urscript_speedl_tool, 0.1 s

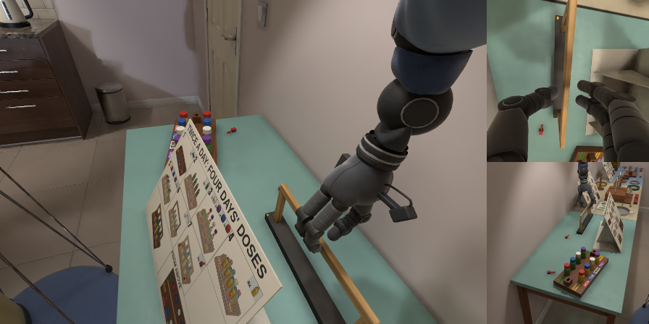R 174 376 264, -17 98 -5, -93 -18 -34, 31, tips 0 -28 176, 15 26 178, -15 26 178. Camera 543, 4 62 78, 100 -6 0

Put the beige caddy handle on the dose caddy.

speedl(in_tool([0.003, -0.002, 0.053, 0.00, 0.00, 0.00]), a=5)
rq_move(215)
set_thumb([0.000, -0.054, 0.020])
set_index([0.000, 0.045, 0.010])
set_middle([0.000, 0.036, 0.020])
